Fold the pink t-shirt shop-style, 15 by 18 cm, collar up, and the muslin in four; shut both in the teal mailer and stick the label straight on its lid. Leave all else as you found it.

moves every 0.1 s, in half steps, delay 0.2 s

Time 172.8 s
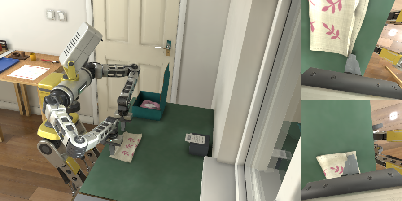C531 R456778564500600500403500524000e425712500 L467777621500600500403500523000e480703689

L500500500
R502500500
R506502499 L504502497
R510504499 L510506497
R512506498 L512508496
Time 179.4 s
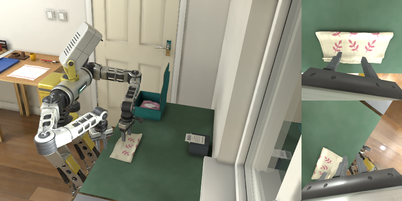C531 R446747539500600500414500450029e397696487 L475768590499600501459500409060e483702661

R499492490500474500500 L501534496500484500500
R499492492500476500500 L502538498500494500503
R499494496500480500500 L500534500
R500496498500486500500 L500524500
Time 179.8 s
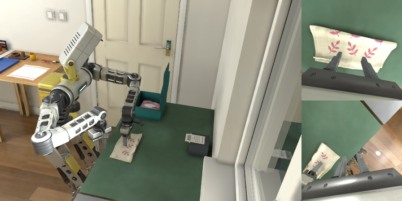C531 R445745537500600500425500434029e394695486 L475775588499600501474501403060e482706659

R500498498500492500500 L500514500
hold
hold
hold
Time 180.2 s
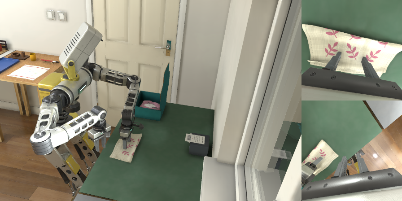C531 R445744536500600500431500427029e393695486 L475780588500600501474500403063e482709658

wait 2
L500502500
L500504500
L500504500
L500504500
L500506500
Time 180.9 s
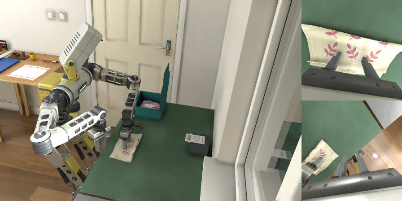C531 R445744536500600500431500427029e393695486 L475780588500600501474500403063e482709658

L500506500
L500506500
L500508500500500500497
L500508500500500500490
